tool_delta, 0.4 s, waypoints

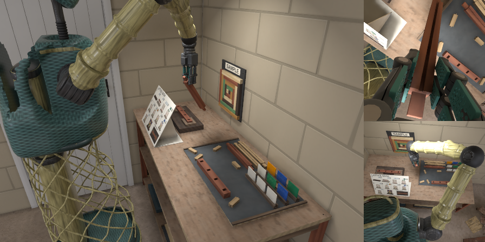R 35 431 1370, 0 100 -8, 68 -6 -73, 27. Base. Camera 1670, -1 44 90, 100 2 0

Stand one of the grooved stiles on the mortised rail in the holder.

R550427503495481454473 B500500500
